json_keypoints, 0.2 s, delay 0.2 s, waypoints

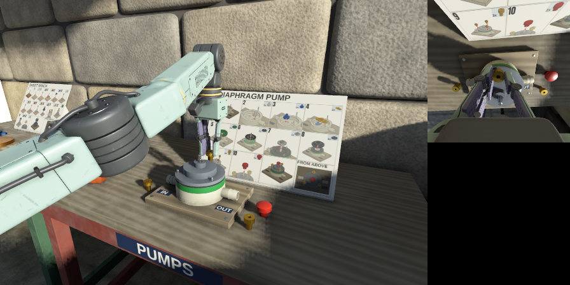R 884 -109 129, 0 0 -100, -2 -100 0, 23. Base. Camera 322 -442 372, 82 47 -33, 49 -87 -1
{"arm": {"points": [884.6, -108.6, 248.7, 884.5, -87.2, 128.7, 883.7, -129.8, 128.7]}, "base": [0.0, 0.0, 0.000]}

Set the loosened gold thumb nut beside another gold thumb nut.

{"arm": {"points": [883.4, -103.8, 271.8, 883.4, -85.5, 151.8, 882.6, -122.0, 151.8]}, "base": [-0.1, -0.1, 0.000]}
